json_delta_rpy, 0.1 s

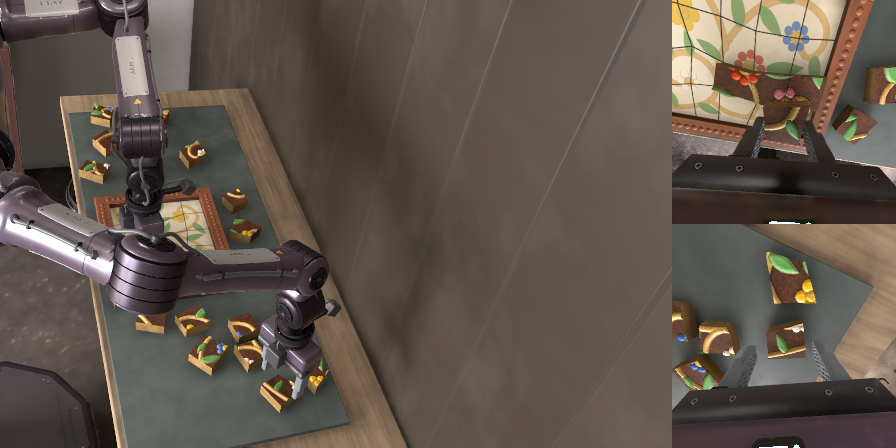R 533 -415 66, 0 0 -100, 40 -92 -1, 70. L 358 -68 90, 1 0 -100, 5 -100 0, 48. Base. Camera 96 -1156 1245, 40 63 -67, 91 -38 18

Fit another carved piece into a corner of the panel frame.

{"right": {"position": {"x": -0.2, "y": -0.3, "z": -0.7}, "rotation": {"roll": -0.1, "pitch": 0.1, "yaw": 0.4}}, "left": {"position": {"x": -6.2, "y": -6.4, "z": -2.9}, "rotation": {"roll": 0.1, "pitch": 0.0, "yaw": 0.2}, "grip": 0.35}}
